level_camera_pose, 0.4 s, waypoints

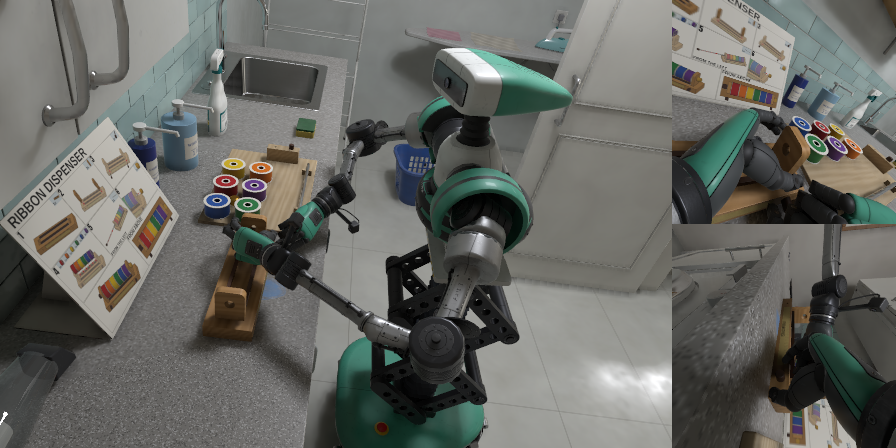R -43 793 960, -77 63 -11, -5 -23 -97, 27, tips 16 18 124, 15 77 125, 7 43 70, -10 40 62, -21 40 56. L -105 740 954, -1 39 92, 99 14 -4, 76, tips 15 -1 125, 24 -93 125, 6 -92 125, -10 -41 62, -22 -40 55. Base. Camera 1725, 8 59 80, 99 -13 0
R489698490423563489495477403027t500500500i500500500m500500500r500500500l500500500 L474685489499539592599514496076t500500500i500500500m500500500r500500500l500500500 B500500500

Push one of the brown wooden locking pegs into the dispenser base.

R489698490423563489495477403024t500502501i500498501m500500503r500500504l500499503 L474685489499539592599514496074t500499500i500501500r500499502l501500502
